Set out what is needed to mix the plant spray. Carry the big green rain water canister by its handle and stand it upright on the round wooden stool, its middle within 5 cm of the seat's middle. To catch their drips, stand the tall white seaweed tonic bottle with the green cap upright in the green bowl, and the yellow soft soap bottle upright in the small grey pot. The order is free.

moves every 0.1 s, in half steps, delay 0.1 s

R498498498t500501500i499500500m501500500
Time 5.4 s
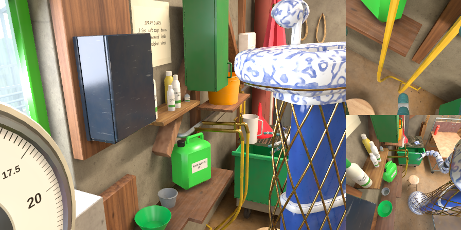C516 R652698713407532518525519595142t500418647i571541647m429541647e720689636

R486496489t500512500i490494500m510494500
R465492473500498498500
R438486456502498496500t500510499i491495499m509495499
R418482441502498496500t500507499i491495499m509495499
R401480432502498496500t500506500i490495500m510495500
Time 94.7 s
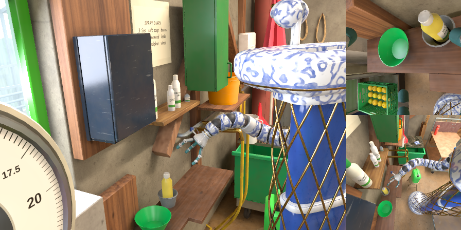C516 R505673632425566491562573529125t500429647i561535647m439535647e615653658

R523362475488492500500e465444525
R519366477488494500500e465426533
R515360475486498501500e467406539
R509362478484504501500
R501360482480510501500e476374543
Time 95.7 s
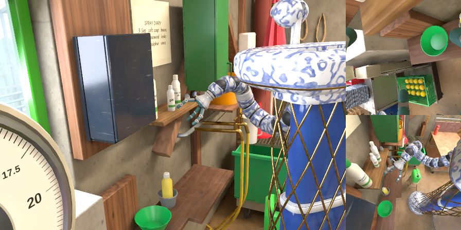C516 R508612625422560482561579500125t500429647i561535647m439535647e601614671

R450376508472536507500
R442380514470536509500e469410477
R439384516472536511500e469418471
R439392516474534511500e465432463
R444404514478530511500e456452460
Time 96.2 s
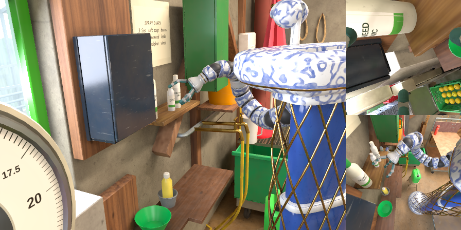C516 R496585628416554491553578467125t500429647i561535647m439535647e591595667

R452424512482526509500
R460438509486520509500
R474456505490514506500e469486475
R486478503
hold
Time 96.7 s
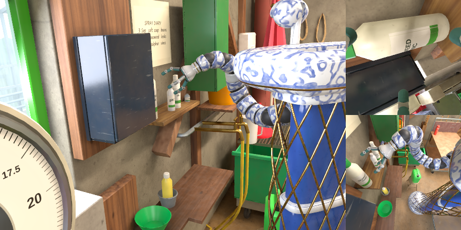C516 R487570631413549498543575450125t500429647i561535647m439535647e582587659

hold
hold
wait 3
R502500496
hold
hold
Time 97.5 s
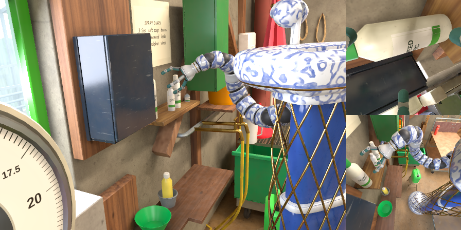C516 R486570631412548499542575449125t500429647i561535647m439535647e581587658

hold
R486504501500492500500
R468508505500484500500
R444514510500474500500
R430516511500468500500
R418520509500466500500
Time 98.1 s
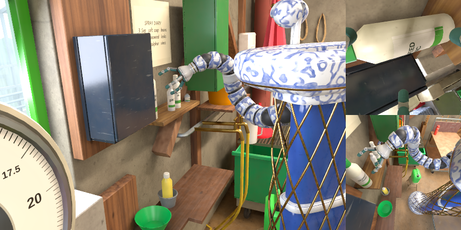C516 R482571632413548492546575453125t500429647i561535647m439535647e578589658

R416522503500468502500
R422522499500474502500
R434520496500482502500
R448514492502488502500
R458512492502492502500
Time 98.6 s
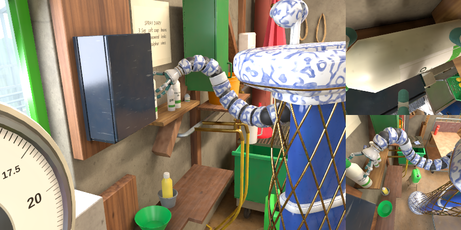C516 R466576633417548473555575463125t500429647i561535647m439535647e564594655

R468508489
R476508491
R486506493
hold
hold
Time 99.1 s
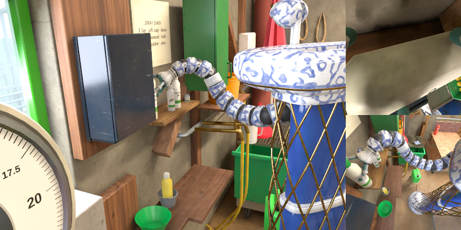C516 R457579632418548469557575467125t500429647i561535647m439535647e558594651

Rt500506500i495498500m504498500
hold
Ri495497500m504498500
Ri496497500m504497500
Rt500501500i495497500m504497500
Rt500502500i495497500m504497500
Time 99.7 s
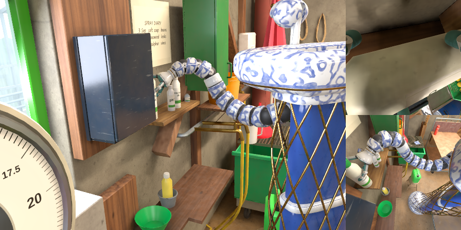C516 R457579632418548469557575466114t500435647i555532646m443533647e558595651

Rt500503500i495497500m501500500
Rt500503500i495497500m499500500
Rt500503500i495497500m499500500
Rt500503500i495497500
Rt500504500i495497500
Rt500504500i495497500
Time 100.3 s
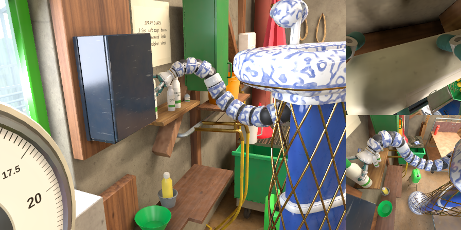C516 R457579632418548469557575466103t500439647i547527646m444532646e558595651

Rt500501500i495497500
Rt500498500i499500500m501499500
Rt500504500i492496499m510495501
Rt500514499i481490497m521488500
Rt500524498i471484492m532482497
Rt500520497i470484491m533481495
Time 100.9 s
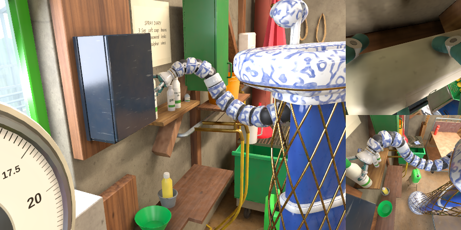C516 R457579632418548469557575467093t500447647i542523646m446531647e558595651

R502496498t500514498i472490492m535481495
R504490496i477499495m537479494
R508480496t500510499i477502495m535480495
R512470496t500509499i476502495m533480496
R516462495500498502500t500507499i474502494m530478496
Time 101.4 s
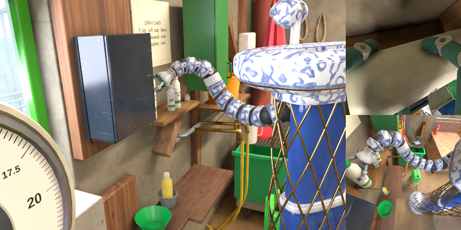C516 R457578632418549469557575467078t500458646i536513645m448533647e558594651

R520456493t500505499i472502492m529474496
R524454493i472502492
R520464495498498500500i472503492m529474496
Ri472503492
Rt500503499i473503492
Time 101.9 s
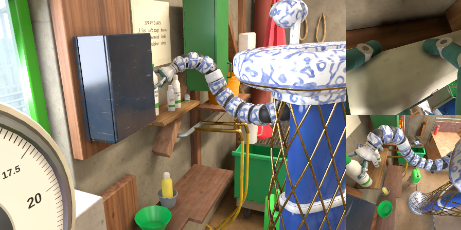C516 R460571631418548469557576468078t500460645i534516646m446533647e559589651

Rt500503500i474503493m532476496
Ri474504493
Rt500502500
Ri474505493
R506492498m533477496
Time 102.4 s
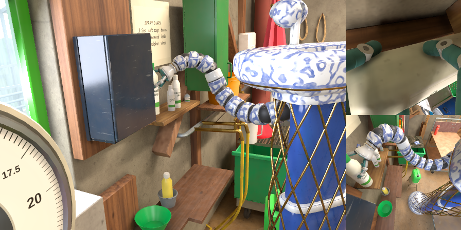C516 R460571631418548468557575468078t500461646i533518646m444533647e559588652

R508492498
Rt499502500i475504493m534477496
R508492498498500500500t499501500
Rt499501500
Rt499501500i476504493
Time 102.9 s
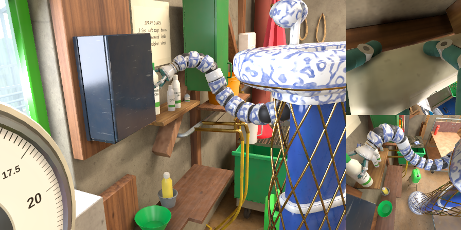C516 R460571631418548468557575468078t500461646i533518646m444533647e559588652

R504494498t499501500m534478496
R511494486t499502500
R525492465498498500500t499502500i477503494
R544488436498496500500t499501500
R559488414498494500500t499501499
R570490395498492500500t499501499
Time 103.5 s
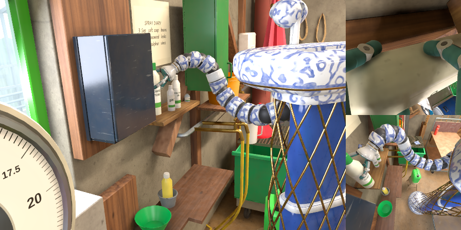C516 R463570626418548468557575468079t500461646i533518646m444534647e560589651

R576498389498492498500t499501499i477503494
R576510391498492498500t499501500
R572524399500492498500t499501500
R567548415500492498500t499501500m534478496
R560578436500492496500t499501500
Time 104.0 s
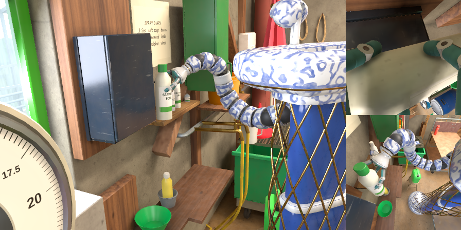C516 R478571603420548464558576471079t500461646i533518646m444534647e566592649

R552604456500492496500t499501500
R545618474500492496500t499501500
R541626484t499501500
R538630495500494496500t499501500
R534632499t499501500
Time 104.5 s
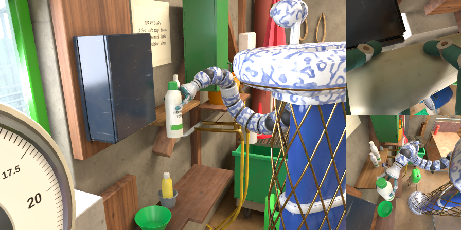C516 R489593594422549461560576475079t500461646i533518646m445534647e576607651

R530630501500494498500t499501500
R526632503t499501500
R522632507500494498500t499501500m533477496e550606496
R516632509500494496500t499501499e544608492
R508632508500492496500t499501499e540604489
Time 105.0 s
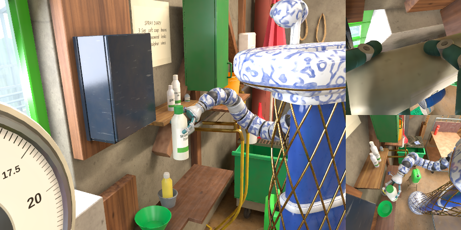C516 R494623594424550459562575477079t500461646i533518646m445534647e590628654

R494628508502490498500t499501500e534588489
R480630509502488498500t499501500e519582485
R462622507502486498500t499501500e499576478
R444616502500484498500t499501500
R426608499500482498500t499501500i477503494
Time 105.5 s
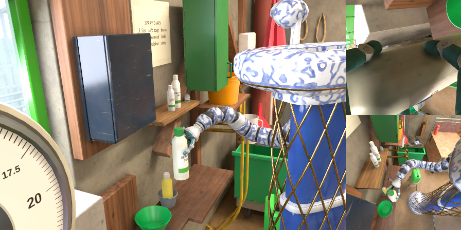C516 R492652596428551453564575483079t500461646i533518646m445534647e596649651

R410594491500482500500t499501500
R403580486502482500500t499501500
R403572482502482500500t499501500
R405564479502482500500t499501499
R407562481500484500500t499501499
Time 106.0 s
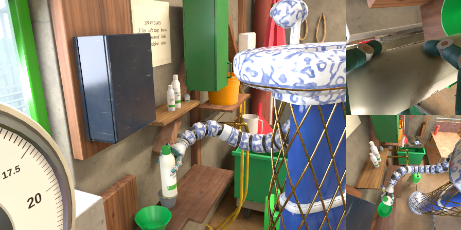C516 R473675595436552444566574493079t500460646i533518646m445534647e581660640

R411564479500484498500t499501499m534476495
R421562481500486500500t499501500m533477496
R435562480502488500500t499501500e420484461
R457556484502492500500t500506499i479489492m535478496
R476548491
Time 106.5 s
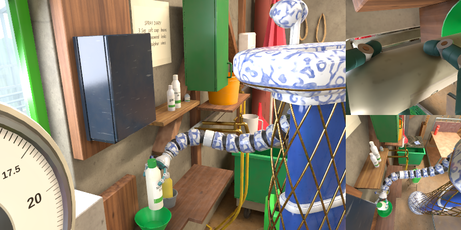C516 R454691591443552436567575501079t500460646i533518646m445534647e561659629

R492528496m534477496
Ri478499494m531475496
R502492498500500500500i477502494m528472495
Ri477503494m528471495
Ri477503494m528471495
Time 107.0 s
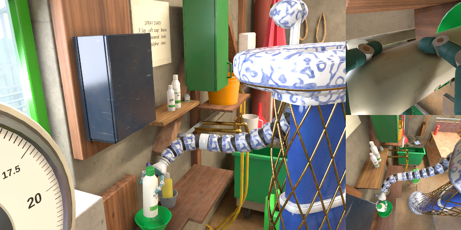C516 R451699590444552436567575503075t500461646i534511645m449536647e557659627

R502494500i477504494
R506502502500500494500m529472495
R510516502500500490500i478504494m529471495
R510540500500500488500i478505494
R508564498498500490500
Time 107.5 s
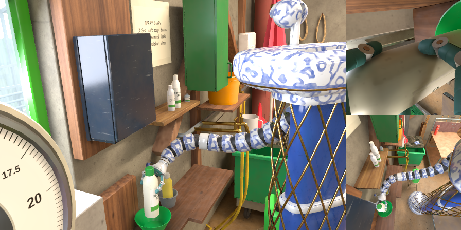C516 R451700590446554436568573504075t500461646i532512645m446534647e556658627

R506570498
R504564500
R506554500500500498500i479506494
R506542500
R506534500m530471495
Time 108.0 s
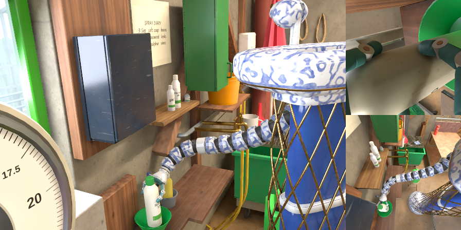C516 R452715590448555435571570503075t500461646i531513645m445533647e553659625

R504524502
R504516500
R504512500i480506495
R504504500
hold
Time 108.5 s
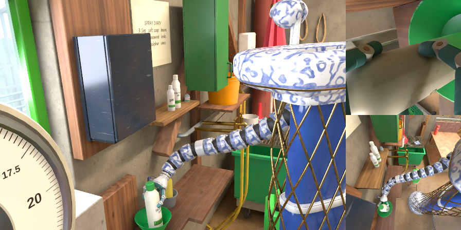C516 R452722590448556435571570503075t500461646i529513644m443532646e551659625

Ri482508496m533475496
hold
hold
R504502496500500498500t500503499i490505498m519486500
R506502494t500501500i499500500m502499500
R508500492t500498500i502501500m498501500
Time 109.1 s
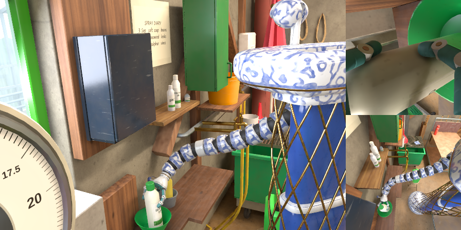C516 R452722590448556435571570503075t500460645i529513644m442531646e551660625

R510498492t500496500i504503500m497501500
R510498490t500485501i513509502m494503501
R512498490t500480501i524517502m489507501
R512496490500500500500t500483501m490507500
R512496490t500493500i511509500m499502500
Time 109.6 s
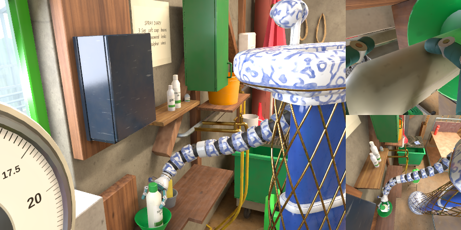C516 R454722588448556436571570504101t500447647i541520646m432537647e553662624

R508494492t500495500i506505500m503500500
R504492494t500493500i506505500m502500500
R502486498i506504500m502500500
R502484500t500491500i508505500m499501500
R504480500t500494500m502499500
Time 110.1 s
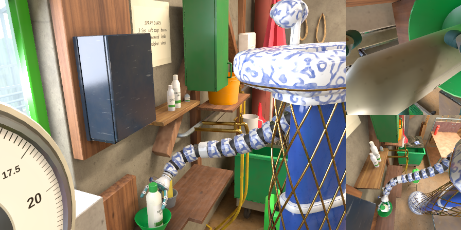C516 R455721587448556436572570504126t500434647i557533647m430540647e556664623

R504476502t500493500i507504500m500499500
R506472506m503498500
R510470512m503498500
R519470517
R527468523
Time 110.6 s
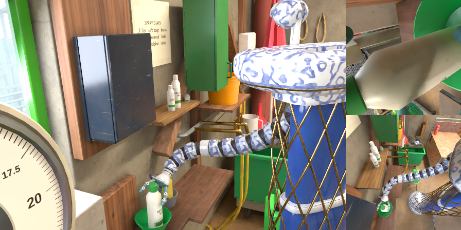C516 R456716588448556436571570504136t500425647i566538647m433538647e558664625

R535462533
R542458546
R550450560
R556444564
R558446564
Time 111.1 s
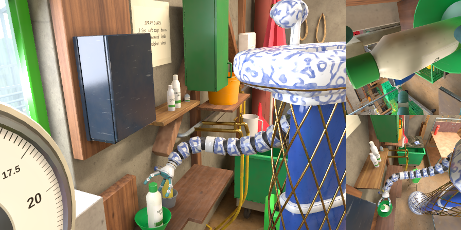C516 R463707597448556436571570503135t500424647i566538647m435538647e566666633

R552444558
R542450546
R533458537
R521476521
hold
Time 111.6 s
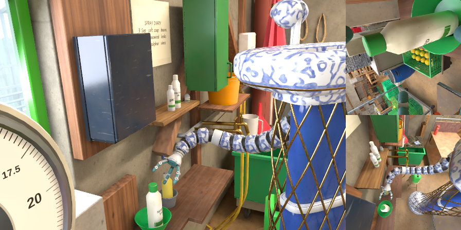C516 R474697609448556436571570504135t500425647i566538647m435538647e576665645

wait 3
R502498498
R500498498
hold
hold
R500500498
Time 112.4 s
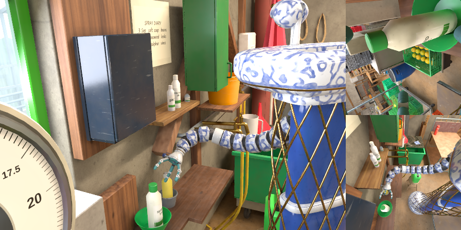C516 R475695610448556436571570504135t500425647i566538647m435538647e577664646

hold
hold
hold
hold
hold
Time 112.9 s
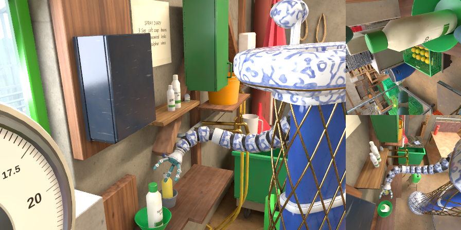C516 R475695610448556436571570504135t500425647i566538647m435538647e577664646

hold
hold
hold
hold
hold
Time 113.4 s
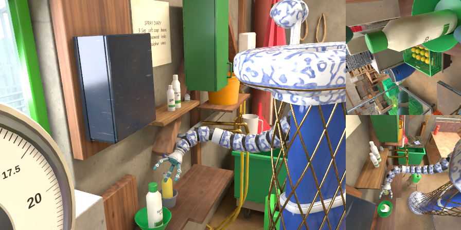C516 R475695610448556436571570504135t500425647i566538647m435538647e577664646

done
